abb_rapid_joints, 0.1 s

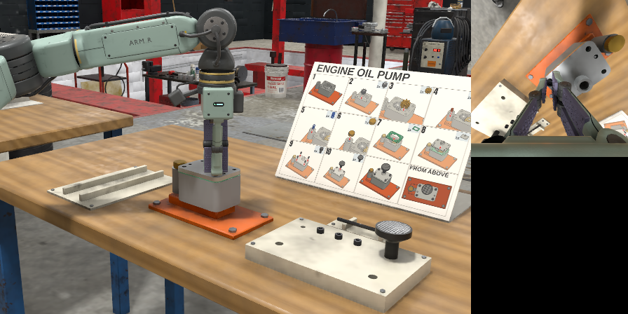R joints -70 99 80 94 -100 -100 -8, 715 199 119, 0 0 -100, 31 95 0, 9. Torso joints 618. Base. Camera 334 -716 420, 40 87 -28, 91 -41 1
MoveAbsJ [-69.8,98.9,79.5,93.6,-100.0,-99.8,-7.5], vmax, fine, tool0;
g_MoveTo 8.7;
Set_torso [617.9];
Set_base [0.0,0.0,0.0];

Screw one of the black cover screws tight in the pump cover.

MoveAbsJ [-69.7,97.2,78.3,93.6,-98.7,-101.0,22.5], vmax, fine, tool0;
g_MoveTo 5.1;
Set_torso [618.8];
